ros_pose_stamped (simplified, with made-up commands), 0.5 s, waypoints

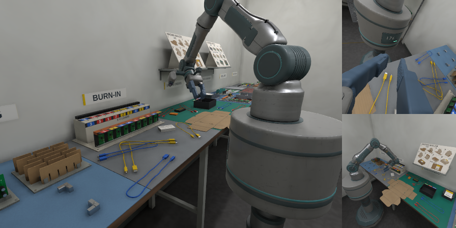R 395 -136 1013, -58 57 -58, 63 77 13, 27. Base. Camera -16 713 1177, 54 -80 -27, -83 -56 0
pose: {position: {x: 0.3948, y: -0.1358, z: 1.0132}, orientation: {x: -0.269, y: -0.847, z: -0.209, w: 0.409}}
gripper: {position: 0.0269}
base: {forward: 0.0000, left: 0.0000, turn_left: 0.000}

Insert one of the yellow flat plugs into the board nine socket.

pose: {position: {x: 0.3835, y: -0.1209, z: 0.8143}, orientation: {x: -0.250, y: -0.797, z: -0.214, w: 0.506}}
base: {forward: 0.0001, left: 0.0001, turn_left: 0.000}
